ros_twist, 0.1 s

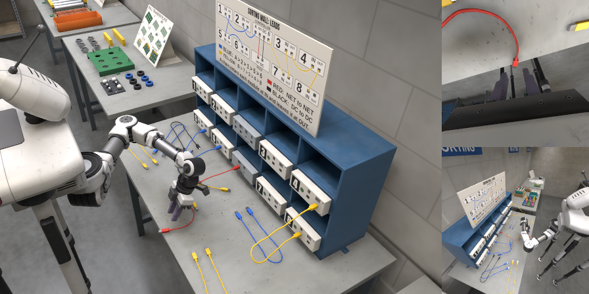R 501 -51 86, -42 4 -91, -10 -100 0, 32. Base. Camera 175 -976 1173, 39 68 -62, 87 -50 0

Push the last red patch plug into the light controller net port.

twist: {linear: {x: -0.062, y: -0.003, z: -0.093}, angular: {x: 0.03, y: 0.19, z: -0.66}}
gripper: {position: 0.032}
cmd_vel: {linear: {x: 0.000, y: 0.000}, angular: {z: 0.00}}
